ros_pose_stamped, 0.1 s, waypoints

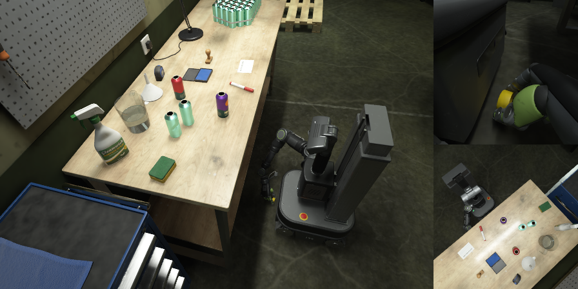R 247 -51 24, -61 11 -79, 17 99 0, 16, tips 16 32 114, 17 80 113, 6 50 65, -12 47 59, -25 44 54. Camera 260 869 1661, 24 -61 -75, -96 -28 -8
pose: {position: {x: 0.2468, y: -0.0508, z: 0.0236}, orientation: {x: -0.080, y: -0.942, z: -0.029, w: 0.324}}
gripper: {position: 0.0163}
thumb: {thumb_x: 0.0156, thumb_y: 0.0323, thumb_z: 0.1137}
index: {index_x: 0.0169, index_y: 0.0795, index_z: 0.1131}
middle: {middle_x: 0.0065, middle_y: 0.0501, middle_z: 0.0648}
ring: {ring_x: -0.0119, ring_y: 0.0467, ring_z: 0.0592}
little: {little_x: -0.0254, little_y: 0.0439, little_z: 0.0541}

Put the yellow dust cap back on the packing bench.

pose: {position: {x: 0.2580, y: -0.0571, z: 0.0515}, orientation: {x: -0.080, y: -0.942, z: -0.029, w: 0.324}}
gripper: {position: 0.0006}
thumb: {thumb_x: 0.0186, thumb_y: 0.0463, thumb_z: 0.1097}
index: {index_x: 0.0171, index_y: 0.0742, index_z: 0.1130}
middle: {middle_x: 0.0065, middle_y: 0.0501, middle_z: 0.0619}
ring: {ring_x: -0.0119, ring_y: 0.0467, ring_z: 0.0565}
little: {little_x: -0.0252, little_y: 0.0439, little_z: 0.0514}
